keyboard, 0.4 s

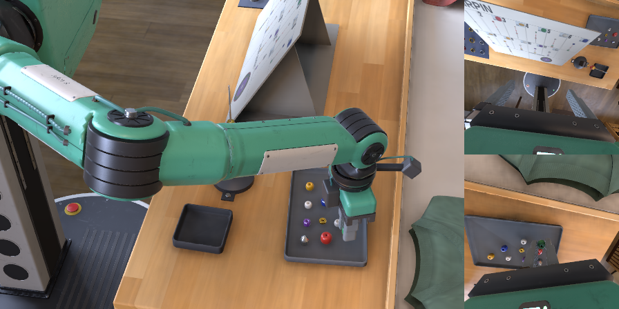R 161 1004 849, 0 100 0, 18 0 -98, 16. L -29 682 1261, 0 100 0, -16 0 -99, 110. Camera 1901, -2 70 72, 100 3 0

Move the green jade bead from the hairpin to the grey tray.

R> d1 f5 x5
